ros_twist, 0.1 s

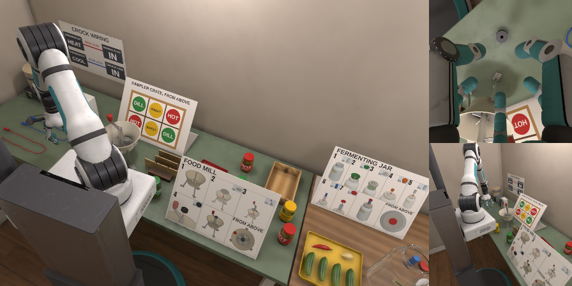R 339 441 976, 0 -1 -100, 100 -6 0, 70, tips 0 -43 147, 41 -13 147, 26 35 147, -25 35 147, -41 -13 147. Base. Camera -347 -399 1924, 69 16 -71, 32 -94 10

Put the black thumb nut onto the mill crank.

twist: {linear: {x: -0.003, y: -0.001, z: -0.243}, angular: {x: 0.00, y: -0.03, z: 0.00}}
gripper: {position: 0.070}
thumb: {thumb_x: 0.000, thumb_y: 0.000, thumb_z: 0.000}
index: {index_x: 0.000, index_y: 0.000, index_z: 0.000}
middle: {middle_x: 0.000, middle_y: 0.000, middle_z: 0.000}
ring: {ring_x: 0.000, ring_y: 0.000, ring_z: 0.000}
little: {little_x: 0.000, little_y: 0.000, little_z: 0.000}
cmd_vel: {linear: {x: 0.000, y: 0.000}, angular: {z: 0.00}}
